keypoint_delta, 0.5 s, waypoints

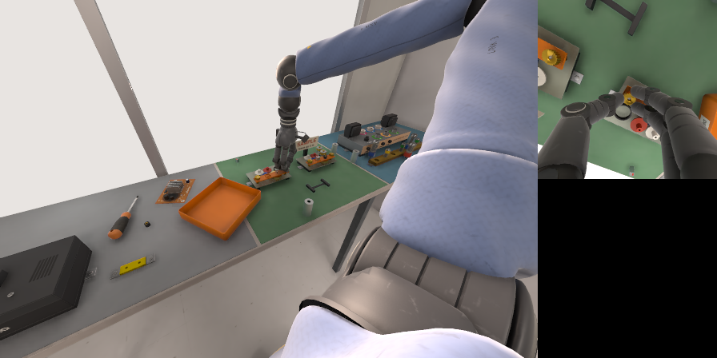R 72 421 652, 1 100 0, -59 1 -81, 10, tips 0 -17 176, 15 14 177, -15 17 178. Base. Head -40 37. Camera 486, 0 60 80, 100 0 0

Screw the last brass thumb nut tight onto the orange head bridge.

R501500497501500476496500526t500507497i500496499m500495498 B500500500 E500500
